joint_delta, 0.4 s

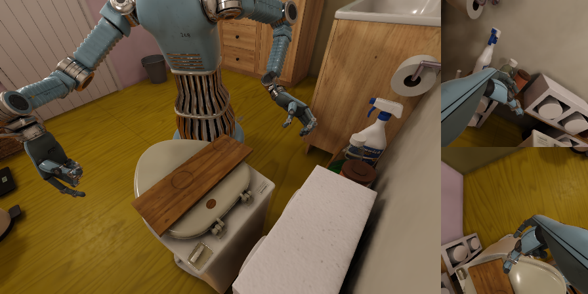R joints 65 40 -22 70 -115 85 -73, 708 -122 116, 0 93 -36, 19 -35 -92, 48, tips 16 39 127, 16 139 127, 7 69 82, -9 63 72, -21 61 63. L joints -45 41 1 122 108 43 27, 300 472 91, 90 -25 -35, -21 -97 13, 48, tips 16 -56 128, 25 -121 127, 6 -121 127, -11 -122 122, -28 -125 106. Torso joints 128. Camera 927 392 550, -70 -24 -68, -26 96 -7

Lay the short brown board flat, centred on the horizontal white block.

R556402430310474457475501t500500500i500500500m500500500r500500500l501500500 L507577487376321390723501t500500500i500500500m500500500r500500500l500500500
